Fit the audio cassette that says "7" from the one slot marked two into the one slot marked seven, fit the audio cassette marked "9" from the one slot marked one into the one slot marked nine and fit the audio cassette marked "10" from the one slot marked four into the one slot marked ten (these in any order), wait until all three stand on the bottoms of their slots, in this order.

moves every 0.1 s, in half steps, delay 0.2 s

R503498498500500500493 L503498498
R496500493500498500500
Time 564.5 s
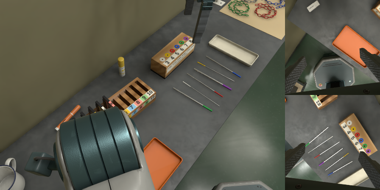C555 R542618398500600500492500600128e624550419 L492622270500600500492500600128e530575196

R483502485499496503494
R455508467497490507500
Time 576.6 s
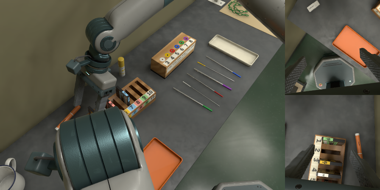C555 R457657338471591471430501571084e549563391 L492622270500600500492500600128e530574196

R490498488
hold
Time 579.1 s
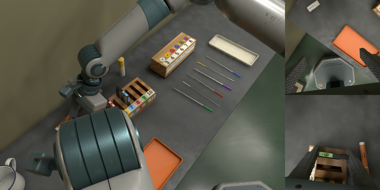C555 R451671332470591471430500571063e541570383 L492622270501600500492500600128e530574196

R503422498
R503402498
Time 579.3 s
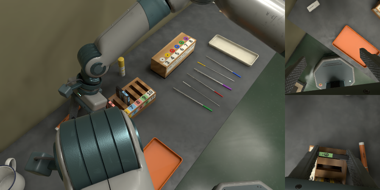C555 R451668332470591471430500571063e542568384 L492622270501600500492500600128e530574196

R507388503
R526388521
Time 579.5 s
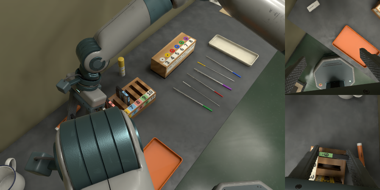C555 R451662332470591471430500571063e543565384 L492622270501600500492500600128e530574196

R550402544
R575432568
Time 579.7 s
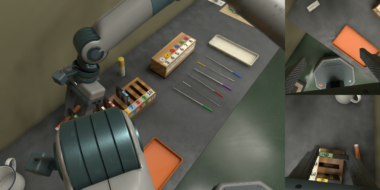C555 R451652332470591471430500571063e546561386 L492622270501600500492500600128e530574196

R591462584
R599484591
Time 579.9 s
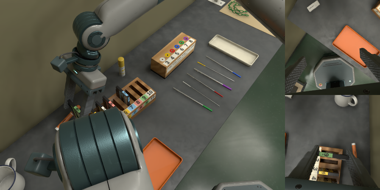C555 R455644336470591471430499571063e553557391 L492622270501600500492500600128e530574196

R600496592e593512580
R600498592
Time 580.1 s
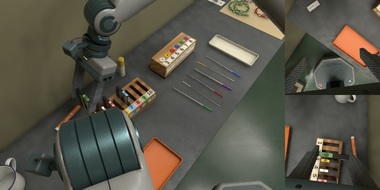C555 R463642344470591471430499571063e561557399 L492622270501600500492500600128e530574197

R600498592
R602500591
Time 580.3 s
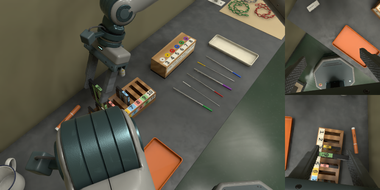C555 R471641352470591471430499571063e570559406 L492622270501600500492500600128e530574196

R598504589
R587520579
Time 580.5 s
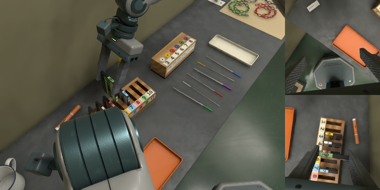C555 R479641360469591471430499571063e580562413 L492622270501600500492500600128e530574196

R572536567
R550554544
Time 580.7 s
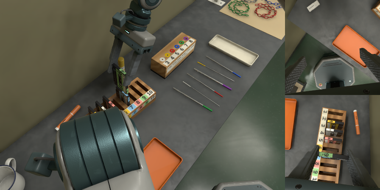C555 R487642367469591471430499571063e589568419 L492622270501600500492500600128e530574196

R530564524
R513560508
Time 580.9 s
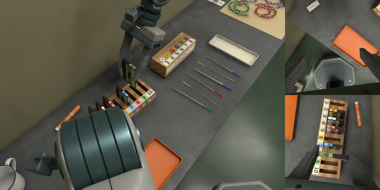C555 R493645373470591470430500571063e594574423 L492622270500600500492500600128e530574196

R507552503
R503534501
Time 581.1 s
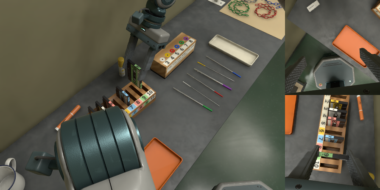C555 R495651375470591471430500571063e594576424 L492622270500600500492500600128e530574196

R504522499
hold
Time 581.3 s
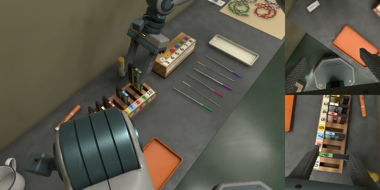C555 R495655375471591471430500571063e594577424 L492622270501600500492500600128e530574196

R503502498
hold
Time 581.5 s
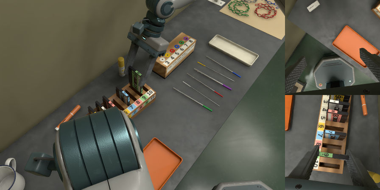C555 R495657375470591471430500571063e594577424 L492622270501600500492500600128e530574196

hold
R502500499
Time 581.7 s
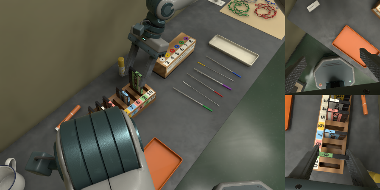C555 R495658375470591471430500571063e594577424 L492622270500600500492500600128e530574196

R502504499
R502508499
R502510499
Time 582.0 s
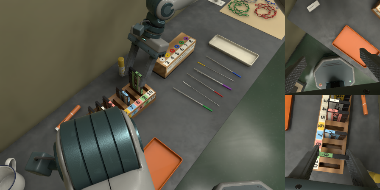C555 R495658375470591471430500571063e594577424 L492622270500600500492500600128e530574196

R502512499
R502512499
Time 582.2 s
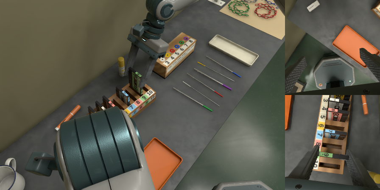C555 R495659375470591471430500571063e593577424 L492622270500600500492500600128e530574196

R502512499
R503512498
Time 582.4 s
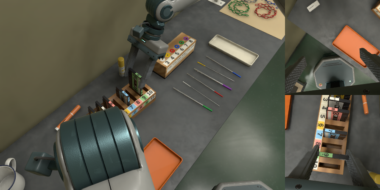C555 R495660375470591471430500571063e593578424 L492622270500600500492500600128e530574196

R503512498
R503512498
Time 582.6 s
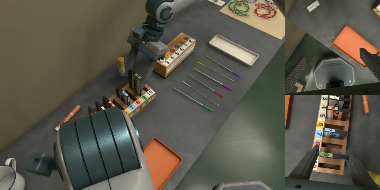C555 R495661375470591471430500571063e593578424 L492622270500600500492500600128e530574196

R503512498
R503512498
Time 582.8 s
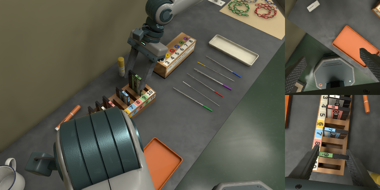C555 R495663375470591471430500571063e592578424 L492622270500600500492500600128e530574196

R503512498
R502510499
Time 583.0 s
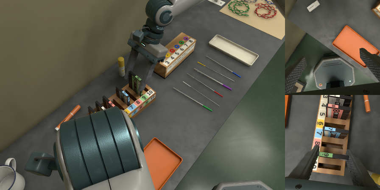C555 R495664375470591471430500571063e592578424 L492622270500600500492500600128e530574196

R502510499
R502510499
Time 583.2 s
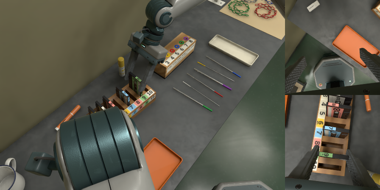C555 R495665375470591471430500571063e592578424 L492622270500600500492500600128e530574196

R503512498
R503512498
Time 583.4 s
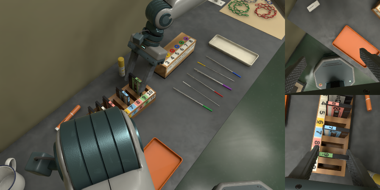C555 R495666375470591471430500571063e591579423 L492622270500600500492500600128e530574196

R503512498
R502510499
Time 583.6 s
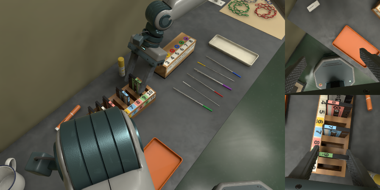C555 R495668375470591471430500571063e591579423 L492622270500600500492500600128e530574196

R502512499
R502512499
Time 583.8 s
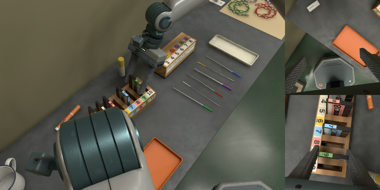C555 R495669375470591471430500571063e591579423 L492622270500600500492500600128e530574196

R503510498
R503506498
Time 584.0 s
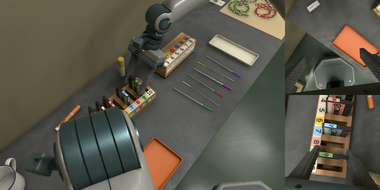C555 R495670375470591471430500571063e590579423 L492622270500600500492500600128e530574196

hold
hold
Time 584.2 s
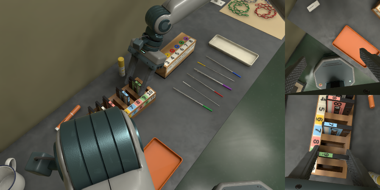C555 R495671375470591471430500571063e590579423 L492622270500600500492500600128e530574196

hold
R502500499500500500521
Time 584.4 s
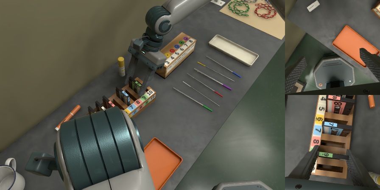C555 R495671375470591471430500571063e590579423 L492622270500600500492500600128e530574196

hold
hold
R503496498
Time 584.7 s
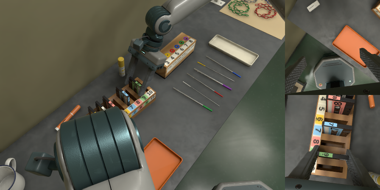C555 R495672375470591471430500571084e590579423 L492622270500600500492500600128e530574196

R503494498
R503484498
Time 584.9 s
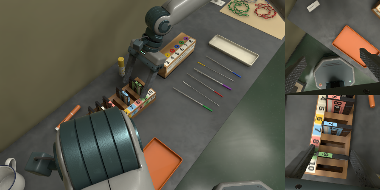C555 R495672375470591471430500571084e590579423 L492622270501600500492500600128e530574196

R502466499
R499438496
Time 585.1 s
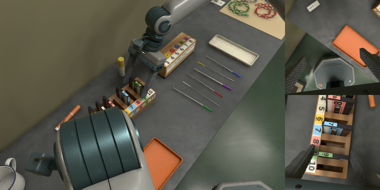C555 R495671375470591471430500571084e590579423 L492622270501600500492500600128e530574196

R491416487
R471414466
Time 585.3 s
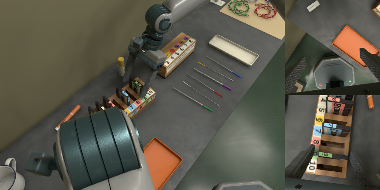C555 R495667375470591471430500571084e591579423 L492622270501600500492500600128e530574196

R447428444
R428458425
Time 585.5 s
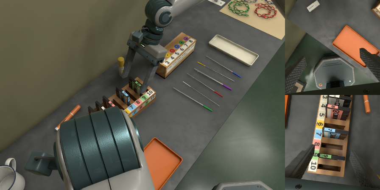C555 R493660374470591471430500571084e591575422 L492622270500600500492500600128e530574196

R416484414
R415502412
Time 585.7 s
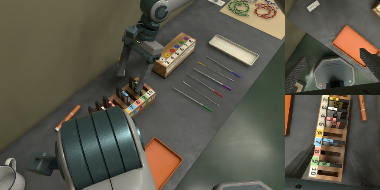C555 R488655368470591471430500571084e583569418 L492622270500600500492500600128e530574196

R421508418498502501500
R433510429
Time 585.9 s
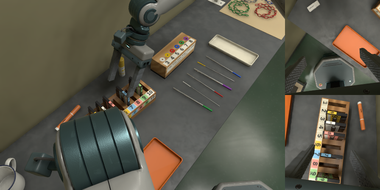C555 R480655361471591471430500571084e574565412 L492622270501600500492500600128e530574196

R446508442
R463504457
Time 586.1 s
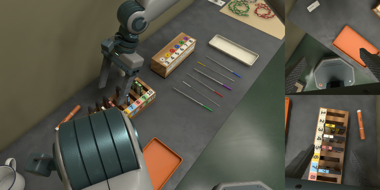C555 R474656354471591471430500571084e566563406 L492622270501600500492500600128e530574196

R475502473
hold
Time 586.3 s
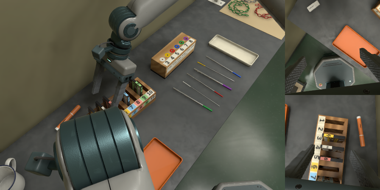C555 R470657350471591471430501572084e562563402 L492622270500600500492500600128e530574196

R496498493
hold
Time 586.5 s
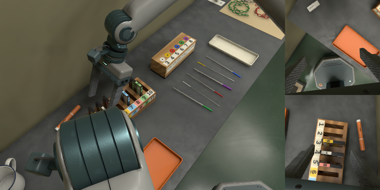C555 R468657349471591471430500572084e560563401 L492622270500600500492500600128e530574196

hold
R503500498
R503508498
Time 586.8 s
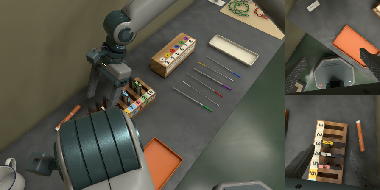C555 R468657349470591471430500572084e560563401 L492622270500600500492500600128e530574196

R503520498
R502536496
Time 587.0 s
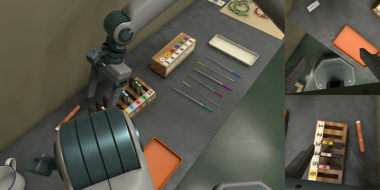C555 R468658348470591471430500572084e560563401 L492622270500600500492500600128e530574196

R502550496500498500500
R502554496
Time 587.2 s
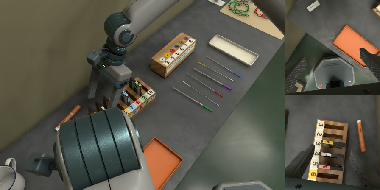C555 R468660348470591471430500572084e559564401 L492622270500600500492500600128e530574196

R502550499
R502536499
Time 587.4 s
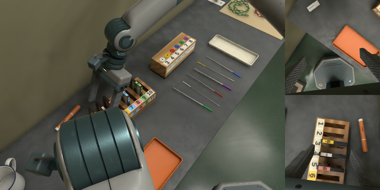C555 R468665348471591470430501571084e558566400 L492622270500600500492500600128e530574196

R503524498
hold
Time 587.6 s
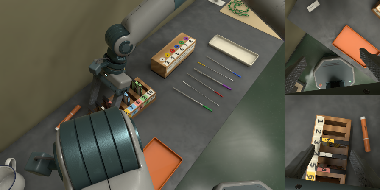C555 R468669348471591470430501571084e556568400 L492622270501600500492500600128e530574196

hold
hold
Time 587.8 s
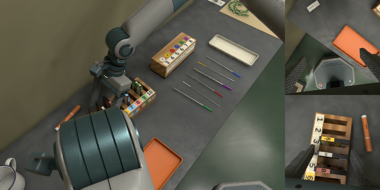C555 R468671348471591470430500571084e556569400 L492622270500600500492500600128e530574196

R502498499502500499468
hold
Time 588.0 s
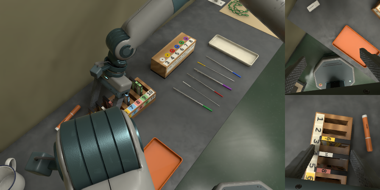C555 R468671348471591470430500571084e556569400 L492622270500600500492500600128e530574196

hold
hold
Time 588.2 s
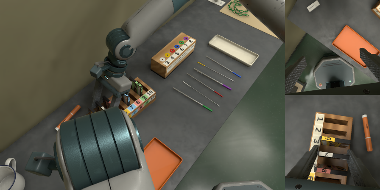C555 R468671348471591471430500571063e556569400 L492622270500600500492500600128e530574196

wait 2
R503484498
R503468498
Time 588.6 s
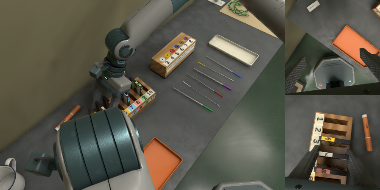C555 R468671348471591471430500571063e556569400 L492622270500600500492500600128e530574196

R503444498
R503424498
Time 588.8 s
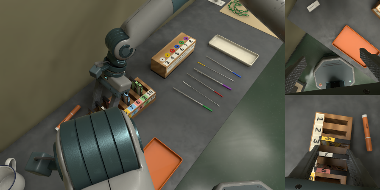C555 R468670348471591471430500571063e556568400 L492622270501600500492500600128e530574196

R503404498
R506392501
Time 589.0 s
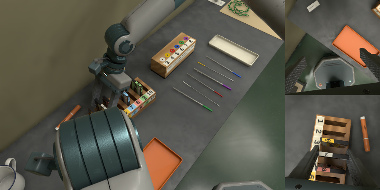C555 R468664348471591471430500571063e558566400 L492622270501600500492500600128e530574196

R521390517
R541400538
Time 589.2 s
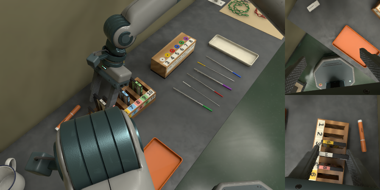C555 R468656348471591471430500571063e560562401 L492622270501600500492500600128e530574196

R565428560
R583458577498500501500
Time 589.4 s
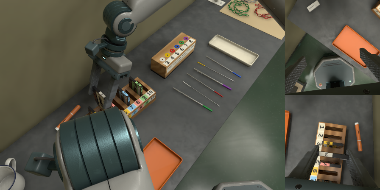C555 R470647351471591471430500571063e565560403 L492622270501600500492500600128e530574196

R594482587
R597494590500500500500
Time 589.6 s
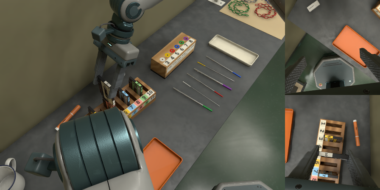C555 R476642357470591471430500571063e573560409 L492622270501600500492500600128e530574196

R597500590
R593506585502500499500
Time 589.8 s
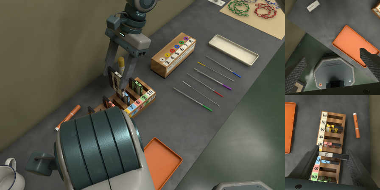C555 R484641365469590470430500571063e583565416 L492622270501600500492500600128e530574196

R583522573
R567540559
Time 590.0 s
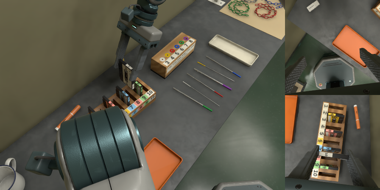C555 R492641372469590470430500571063e592571422 L492622270501600500492500600128e530574196

R546558537
R525564520
